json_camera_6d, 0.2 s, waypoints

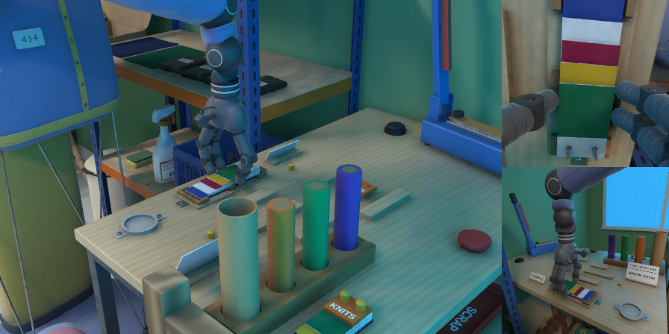R -50 7 1277, 1 89 45, -70 -32 64, 57, tips 0 -40 176, 15 40 178, -15 39 178. Camera 603, -2 -90 -44
{"arm": {"position": [-0.050, 0.007, 1.277], "rotation": [-0.715, 0.322, -0.620, -0.699, -0.315, 0.642], "gripper": 0.057, "thumb": [0.000, -0.040, 0.176], "index": [0.015, 0.040, 0.178], "middle": [-0.015, 0.039, 0.178]}}

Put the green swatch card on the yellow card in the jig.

{"arm": {"position": [-0.050, 0.007, 1.277], "rotation": [-0.715, 0.322, -0.620, -0.699, -0.315, 0.642], "gripper": 0.061, "thumb": [0.000, -0.043, 0.176], "index": [0.015, 0.042, 0.178], "middle": [-0.015, 0.041, 0.178]}}
